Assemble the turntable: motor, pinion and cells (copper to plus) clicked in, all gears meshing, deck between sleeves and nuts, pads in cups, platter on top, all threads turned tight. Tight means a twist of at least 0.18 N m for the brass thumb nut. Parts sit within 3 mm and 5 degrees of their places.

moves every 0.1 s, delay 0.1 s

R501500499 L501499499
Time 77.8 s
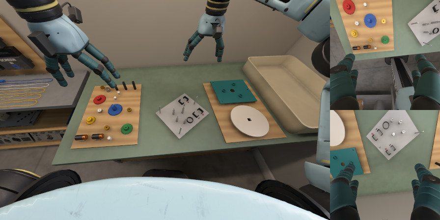C556 R535566355500600500400500505112t519434631i519566631m481566631r481434631e576524292 L446554308500600500600500495112t519566631i519434631m481434631r481566631e386516264

B502495498
B508483493
R503500499 B515470488
B518464486
B517467487
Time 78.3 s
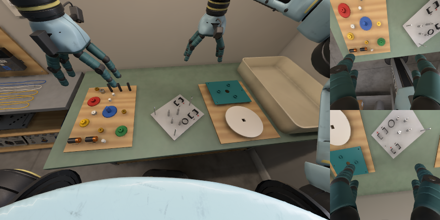C556 R536566356501600500400501505112t519434631i519566631m481566631r481434631e576524292 L448554309500600500600500495112t519566631i519434631m481434631r481566631e387516264

L500500498 B511479492
hold
hold
R491496495
hold
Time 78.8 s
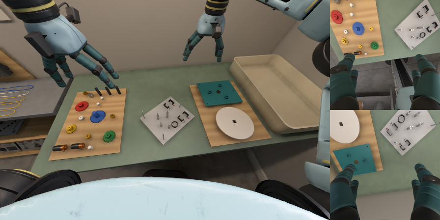C556 R534566355500600500400500505112t519434631i519566631m481566631r481434631e577523292 L446554308500600500600500495112t519566631i519434631m481434631r481566631e386517264

hold
hold
hold
hold
hold
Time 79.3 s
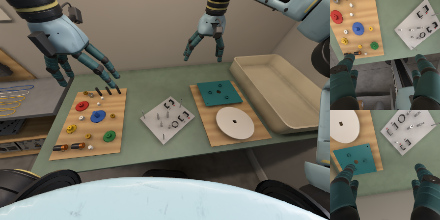C556 R535566355500600500400500505112t519434631i519566631m481566631r481434631e576524291 L446554308500600500600500495112t519566631i519434631m481434631r481566631e386516264

hold
hold
hold
R509501492500495500500t500506500i500494500m500494500r500506500 L493507505500501500500t500494500i500506500m500506500r500494500
R517502483500489500500t500512500i500488500m500488500r500512500 L482516511500502500500t500488500i500512500m500512500r500488500
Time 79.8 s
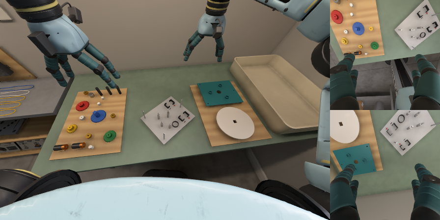C556 R535566355500600500400500505112t519434631i519566631m481566631r481434631e576524292 L446554308500600500600500495112t519566631i519434631m481434631r481566631e386516264

R529504472500480500500t500511500 L469529521500504500500t500488500i500512500m500512500r500488500
R539506464500474500500t500511500i500489500m500489500r500511500 L460538529500505500500t500489500i500511500m500511500r500489500
R547508457500469500500t500511500i500489500m500489500r500511500 L453545534500506500500t500489500i500511500m500511500r500489500
R551509453499466500500t500511500i500489500m500489500r500511500 L449548537501507501500t500489500i500511500m500511500r500489500e487527499
R552509450499465500500t500509500i500489500m500489500r500510500 L447550537501507501500t500489500i500511500m500511500r500489500e489528501
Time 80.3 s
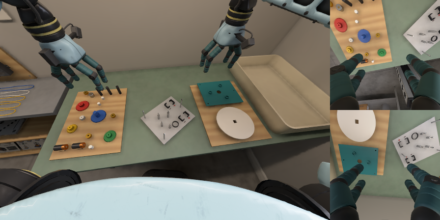C556 R549569342500600501404500471080t519453631i519549632m481549632r481451632e593525283 L431569320501600499599499489080t519547631i519451631m481451631r481549631e381526264

R553510449499464500500t500510500i500484500m500484500r500516500 L447551537501507501500t500489500i500511500m500511500r500489500e492526504
R553510448499464499500t500503500i500498500m500498500r500503500 L447551538501507501500t500489500i500511500m500511500r500489500e495527508
R554510449499464499500t500512499i500484498m500484498r500517498 L447552538501507501500t500488500i500511500m500511500r500489500
R554511448498465499500t500498499i500503499m500503499r500497499 L447552538502507501500t500495500i500511500m500511500r500489500
R555511448498465499500t500496500 L446552538502507501500t500495500i500505500m500505500r500495500e504517516
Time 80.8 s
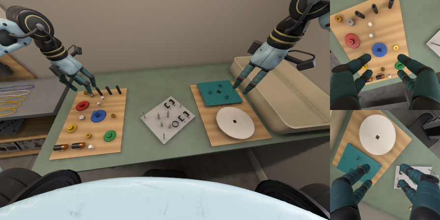C556 R572573321500600502432501427051t519466631i519533631m481533631r481467631e615534263 L409590337501600498598499478047t519530631i519467632m481467632r481533632e378537266

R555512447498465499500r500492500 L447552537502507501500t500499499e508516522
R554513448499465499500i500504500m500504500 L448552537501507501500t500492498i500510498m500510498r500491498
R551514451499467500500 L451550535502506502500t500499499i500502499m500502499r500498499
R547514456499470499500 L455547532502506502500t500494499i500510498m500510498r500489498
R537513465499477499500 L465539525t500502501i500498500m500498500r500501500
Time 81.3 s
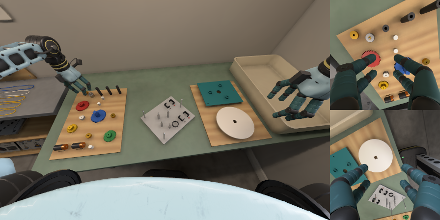C556 R594578300499600501476501403064t519460631i519540631m481540631r481460631e625550237 L387613353501600499595499469033t519525630i519475631m481475631r481525631e382544277

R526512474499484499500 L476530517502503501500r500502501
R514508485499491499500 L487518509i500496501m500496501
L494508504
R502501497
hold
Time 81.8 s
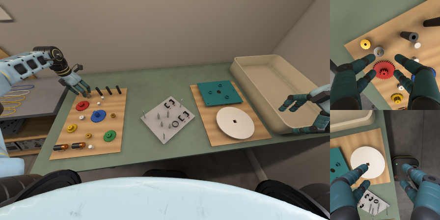C556 R603582292500600501495501400064t519460631i519540631m481540631r481460631e624559225 L378623359500600500594500466036t519526631i519474631m481474631r481526631e387550285

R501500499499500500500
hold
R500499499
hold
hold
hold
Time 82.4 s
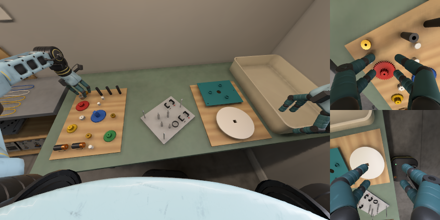C556 R603582292500600500495500400064t519460631i519540631m481540631r481460631e624558225 L378623359500600500594500466036t519526631i519473631m481473631r481526631e387550285

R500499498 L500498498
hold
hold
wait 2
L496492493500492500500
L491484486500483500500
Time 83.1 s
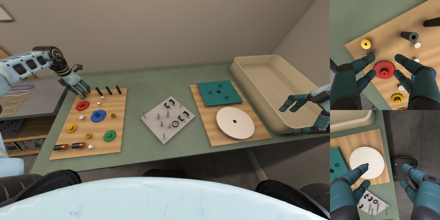C556 R603582291500600500495500400064t519460631i519540631m481540631r481460631e624558225 L378623359500600500594500466036t519526631i519473631m481473631r481526631e387549284

L486474478500472500500
L483470474500466500500
L484474476500467500500
L487482481499473499500
L493490488499484500500
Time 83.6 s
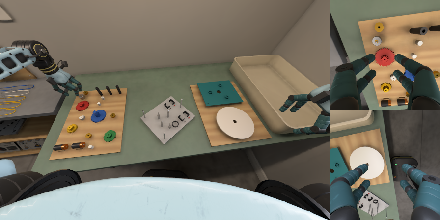C556 R603582291500600500495500400064t519460631i519540631m481540631r481460631e624558225 L373613351500600501600500503036t519526631i519473631m481473631r481526631e380546275

hold
hold
hold
hold
B504500500
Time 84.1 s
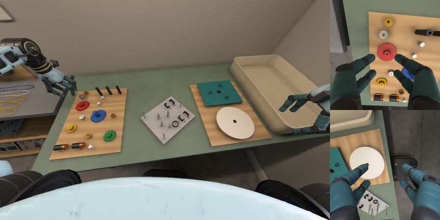C556 R603582291500600500495500400064t519460631i519540631m481540631r481460631e624558225 L371611348500600500599500517036t519526631i519473631m481473631r481526631e379546272

B513500500
B524500499
L500502503 B526500499
B519500499
hold
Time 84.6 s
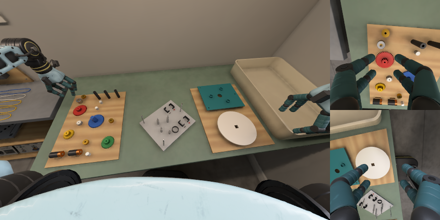C556 R603582291500600499495499400064t519460631i519540631m481540631r481460631e624558223 L371611348500600500599501517036t519526631i519473631m481473631r481526631e379546271

hold
hold
hold
hold
hold
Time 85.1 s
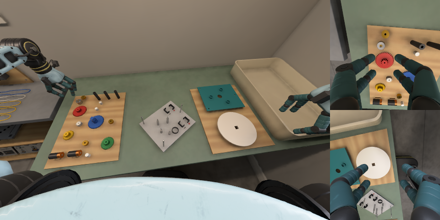C556 R603582292500600500495500400064t519460631i519540631m481540631r481460631e624559226 L371610349500600500599500517036t519526631i519473631m481473631r481526631e379546273

hold
hold
hold
hold
hold
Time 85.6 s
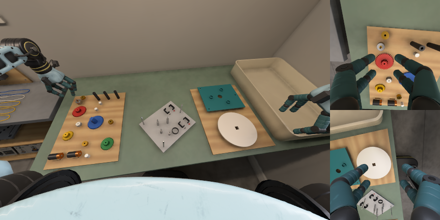C556 R603582291500600500495500400064t519460631i519540631m481540631r481460631e624558225 L371611348500600500599500517036t519526631i519473631m481473631r481526631e379546273

L496512496500494500500
L491524492500489500500
L488532489500486500500
L489530490500487500500
L493520494
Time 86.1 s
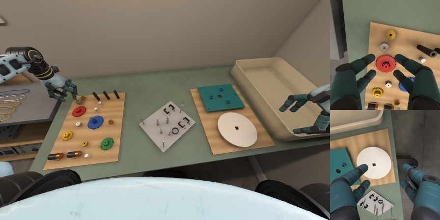C556 R603582291500600500495500400064t519460631i519540631m481540631r481460631e624558225 L368619346500600500596500528036t519526631i519473631m481473631r481526631e378548272

hold
L500502499501499500500
hold
L500499498
hold
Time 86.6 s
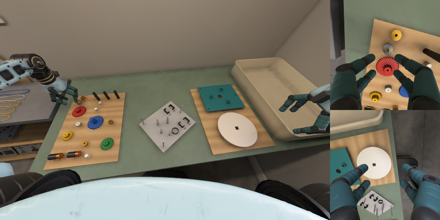C556 R603582291500600500495500400064t519460631i519540631m481540631r481460631e624558225 L367623345500600500594500533036t519526631i519473631m481473631r481526631e378549271

L500500499
L503503502
L505507504
L505513504
L503518502
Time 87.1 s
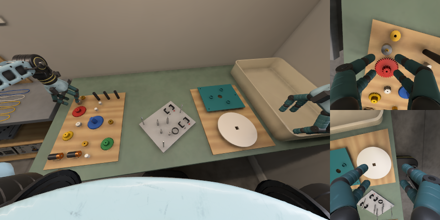C556 R603582291500600500495500400064t519460631i519540631m481540631r481460631e624558225 L368624346500600500594500533036t519526631i519473631m481473631r481526631e378550272

L501521500
L500521499t500499500i500501500m500501500r500498500
L500517498t500496499i500507498m500507498r500493498
L500512499t500495500i500505500m500505500r500495500
L500507499t500490500i500510500m500510500r500495500
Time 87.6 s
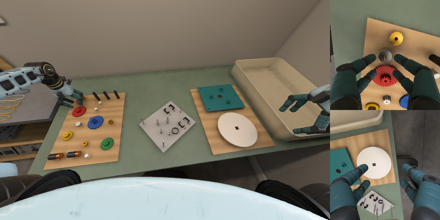C556 R603582291500600500495500400064t519460631i519540631m481540631r481460631e624558225 L368633346500600500594500533031t519524631i519477630m481477630r481523631e380552275

Lt500496501i500503501m500503501r500496501
Lt500501500i500499500m500504500r500496500
Lt500499500i500501500m500501500
Lt500493498i500509498m500507498r500493498
Lt500488497i500517495m500514495r500487495
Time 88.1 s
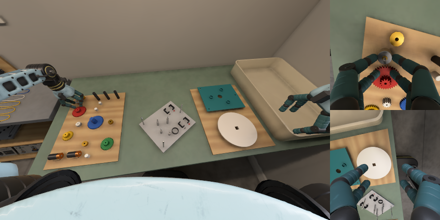C556 R603582291500600500495500400064t519460631i519540631m481540631r481460631e624558225 L368634347500600500594500533026t519520631i519479631m481482631r481517631e380553275

Lt500486494i500522491m500518492r500483492
L501498498t500486495r500487494
L503492498t500486495i500522492
L507484497m500507497
L519479493500502500500
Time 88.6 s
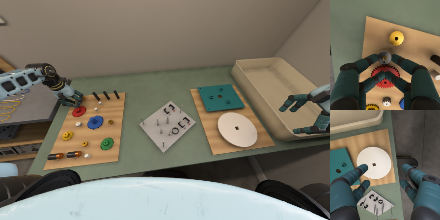C556 R603582291500600500495500400064t519460631i519540631m481540631r481460631e624558225 L369633346500600500594500533022t519518631i519480631m481494626r481506627e380553275

L534477487500503500500
L550478482500505500500
L561478478500506500500
L568480476500507500500
L571481474499507499500
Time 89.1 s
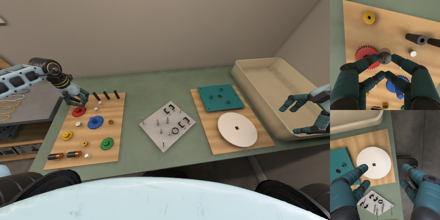C556 R603582291500600500495500400064t519460631i519540631m481540631r481460631e624558225 L387624340499600501596501528022t519518631i519480631m481494627r481506627e376550267

L572482474499507499500
L572483474499507499500
L573484474499508499500
L573485474499508499500
L573485474499508499500e513488524
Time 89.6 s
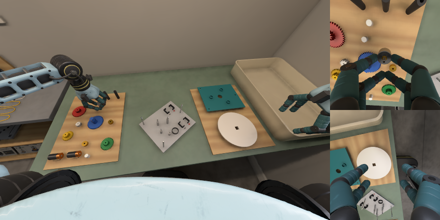C556 R603582291500600500495500400064t519460631i519540631m481540631r481460631e624558225 L417616330499600500599501517022t519518631i519480631m481494627r481506627e375549266

L572486474500507499500e517484528
L572487473500507499500
L573488473499507499500
L573488473499507499500
L573489474499507499500e540483541
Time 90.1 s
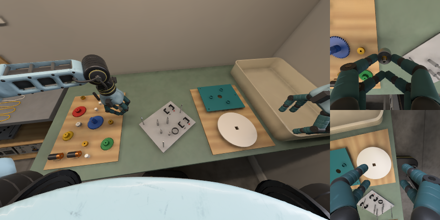C556 R603582291500600500495500400064t519460631i519540631m481540631r481460631e624558225 L448611319499600501600501506022t519518631i519480631m481494627r481506627e383543278

L569492475499507499500e545484539
L563494477499507499500
L550498481500505499500
L536501486500504499500
L520502491
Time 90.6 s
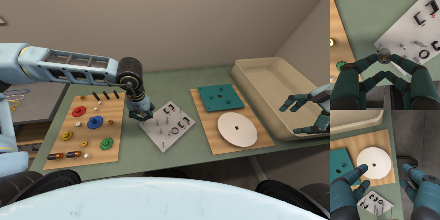C556 R603582291500600500495500400064t519460631i519540631m481540631r481460631e624558225 L474608309498600500600502497022t519518631i519480631m481494627r481506627e400536294

L509501495
Li500523491
hold
L499499499500500499500
hold
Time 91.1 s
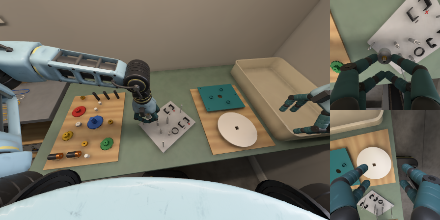C556 R603582291500600500495500400064t519460631i519540631m481540631r481460631e624558225 L478608308499600500600501496022t519518631i519480631m481494627r481506627e405536297

hold
L499500499 B500500501
B501496511
B502490528
B503485545
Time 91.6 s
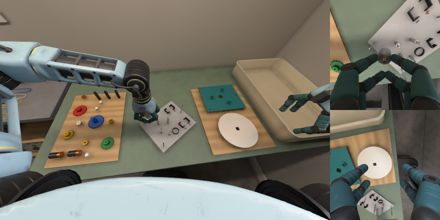C556 R603582291500600500495500400064t519460631i519540631m481540631r481460631e624558224 L479608308500600500600500496022t519518631i519480631m481494627r481506627e406536298

B503482551
B503483547
B502488533
hold
hold
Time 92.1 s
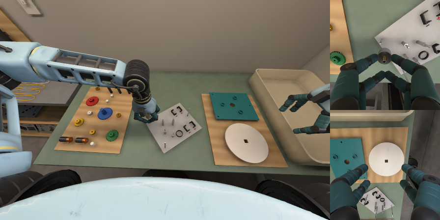C556 R603582291500600500495500400064t519460631i519540631m481540631r481460631e623558224 L478608308499600500600501496022t519518631i519480631m481494627r481506627e404536297

hold
hold
hold
hold
hold
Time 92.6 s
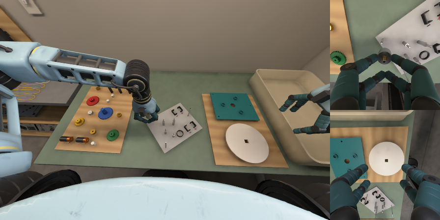C556 R603582291500600500495500400064t519460631i519540631m481540631r481460631e624558225 L478608308500600500600500496022t519518631i519480631m481494627r481506627e405536296

hold
L500500498
L510501495500501500500
L523502491500502500500
L540506486500504500500
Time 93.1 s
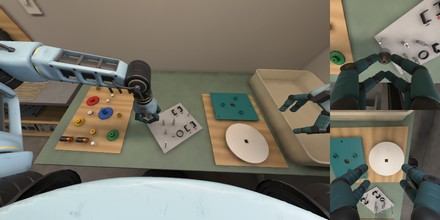C556 R603582291500600500495500400064t519460631i519540631m481540631r481460631e624558225 L480609307499600500600501495022t519518631i519480631m481494627r481506627e406536297

L554510482500505500500
L562516479500506500500
L564523477500506499500
L558532479500506499500
L548538482501505498500e555520506
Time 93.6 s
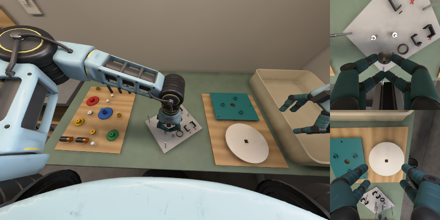C556 R603582291500600500495500400064t519460631i519540631m481540631r481460631e624558225 L504615300498600499599502487022t519518631i519480631m481494627r481506627e428538305

L531536488
L516530493
L505519497t500487496i500523490
hold
hold
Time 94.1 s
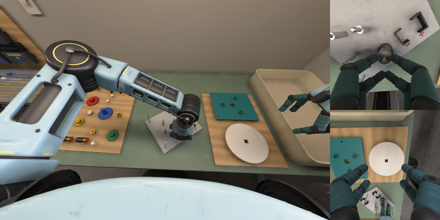C556 R603582291500600500495500400064t519460631i519540631m481540631r481460631e624558225 L515628296499600500599501484022t519518631i519480631m481494627r481506627e444546307

L499500499500501500500
hold
hold
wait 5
L498500500
hold
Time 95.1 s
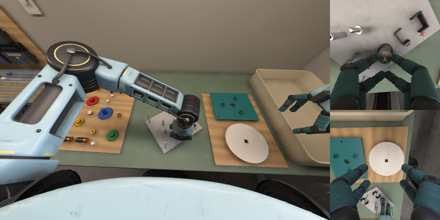C556 R603582291500600500495500400064t519460631i519540631m481540631r481460631e624558225 L515629296499600500599501483022t519518631i519480631m481494627r481506627e444546307

hold
L499499499
hold
L500500499
L501503499
L501505499
L501506499
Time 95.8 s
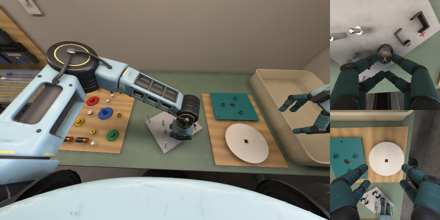C556 R603582291500600500495500400064t519460631i519540631m481540631r481460631e624558225 L515629296499600500599501483022t519518631i519480631m481494627r481506627e444546307

L500505499
hold
hold
hold
L499502499t500477490i500536479m500520488r500480488
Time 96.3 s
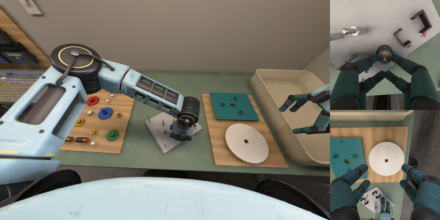C556 R603582291500600500495500400064t519460631i519540631m481540631r481460631e624558225 L515631296499600500599501483022t519518631i519480631m481494627r481506627e445548307

L499504499t500465480i500549461m500534472r500466472
L499505499t500462475i500552453m500537465r500463465
L499505500t500462475i500552452m500537464r500463464
L499505500
L499506499
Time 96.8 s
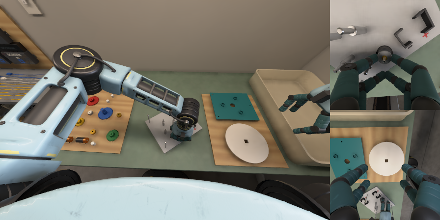C556 R603582291500600500495500400064t519460631i519540631m481540631r481460631e624558225 L515633296499600500599501483020t519517630i519481631m481496626r481505626e445548307

hold
hold
hold
L499506500
L499507500
L498508500
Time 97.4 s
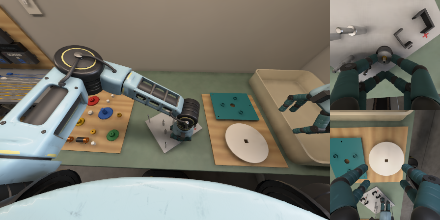C556 R603582292500600500495500400064t519460631i519540631m481540631r481460631e624558226 L516633296500600501599501483020t518517630i519481631m481496626r481505626e446549307

L498509500t500462474i500552454
hold
hold
hold
L498509500
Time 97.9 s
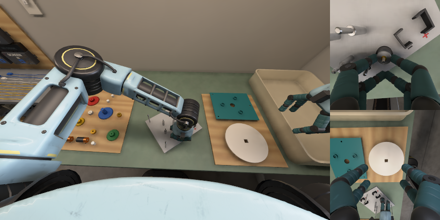C556 R603582292500600500495500400064t519460631i519540631m481540631r481460631e624558226 L515633297500600502599501483019t518516629i519480631m481496626r481505626e446549308

L498510500
L498511500
L498512500
hold
L498511500
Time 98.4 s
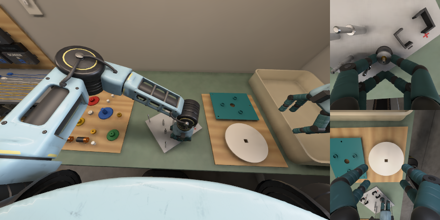C556 R603582292500600500495500400064t519460631i519540631m481540631r481460631e624558226 L516634297499600502599501483019t518516629i519480631m481496626r481505626e446549308

hold
hold
L498504500
L498498500
L498497500
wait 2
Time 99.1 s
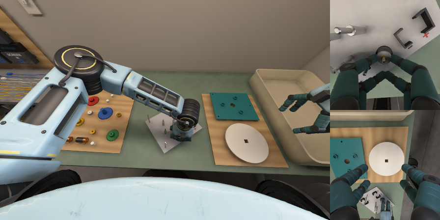C556 R603582292500600500495500400064t519460631i519540631m481540631r481460631e624558225 L515633296499600501599501483020t518516629i519480631m481496626r481505626e446548307

hold
hold
hold
L499499499
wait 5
Lm500536464r500464464
Lm500535464r500465464
Lt500472485i500543472m500526477r500473477
Lt500491497i500515495m500507495r500493495
L498498500t500501500i500499500m500495500r500505500
Lt500503500i500497500m500493501r500507501
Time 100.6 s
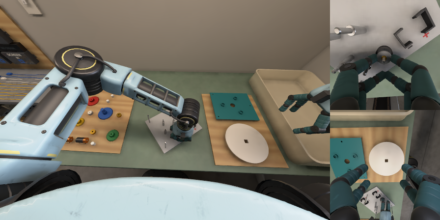C556 R603582291500600500495500400064t519460631i519540631m481540631r481460631e624558225 L515633296499600500599501483021t518517630i519480631m481496626r481506626e446549307

Lt500504500i500495500m500492501r500508501
Lm500495501r500505501
Li500499499m500498500
Li500501500m500494502r500505502
Lt500501500m500491503r500508503
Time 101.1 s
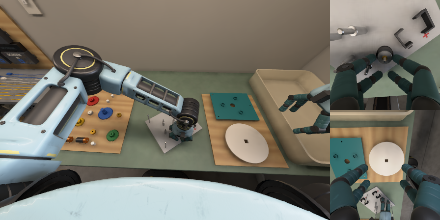C556 R603582291500600500495500400064t519460631i519540631m481540631r481460631e624558225 L515633296499600500599501483031t518522630i519475631m481488627r481514627e445549307

Lm500490503r500509503
L499497499500499500500t500502501m500492502r500507502
L498486499m500495502
L494473501500495500500t500503501i500498500m500496501r500504501
L484462504500485500500m500497501
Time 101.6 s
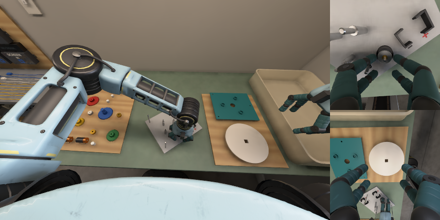C556 R603582291500600500495500400064t519460631i519540631m481540631r481460631e624558225 L515631296499600500599501484031t518524631i519476631m481477630r481523630e445548307

L471459508500473500500
L456462513500459500500m500499500
L444469517500448500500
L436477521500441500500
L432484523500438501500e435486479
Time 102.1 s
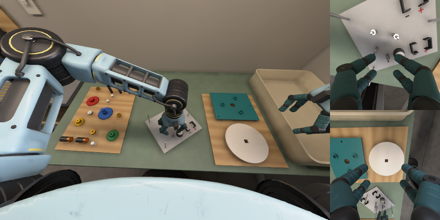C556 R603582291500600500495500400064t519460631i519540631m481540631r481460631e624558225 L502616300500600500596500527035t518526631i519474631m481474631r481525631e428539305

L430489525500437501500e437491474
L428494527500436501500e438496469
L426497528500436501500e442503466
L424500529500436501500e446506463
L422502529500436501500e450510460
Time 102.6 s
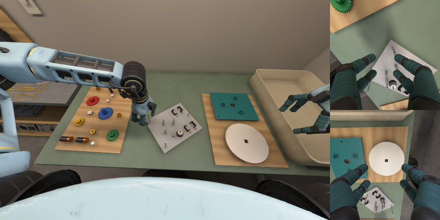C556 R603582291500600500495500400064t519460631i519540631m481540631r481460631e624558225 L473611312500600500536500593035t518526631i519474631m481474631r481526631e401536294

L420504529500436501500e457512460
L419506528500436501500e462515460
L417509527500436501500e469514462
L415511527500436501500
L414513526500436501500
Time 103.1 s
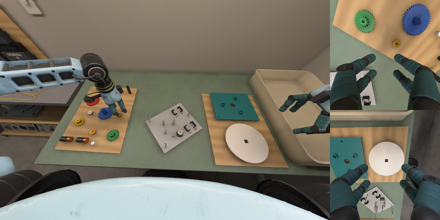C556 R603582291500600500495500400064t519460631i519540631m481540631r481460631e624558225 L439613325501600500445500584035t518526631i519474631m481474631r481526631e382541276

L413515524500437501500
L414518521500438501500
L418522518500442502500
L427524514500448502500
L446525510500461502500
